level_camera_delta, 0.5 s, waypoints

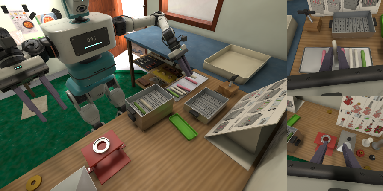R -290 329 288, 51 74 -43, -64 0 -77, 52. L 259 496 716, 50 75 -43, -65 0 -76, 16. Base. Camera 600, -2 68 73, 100 3 0

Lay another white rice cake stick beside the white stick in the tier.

R500501500500500500500 L359449374501515500499 B500500500
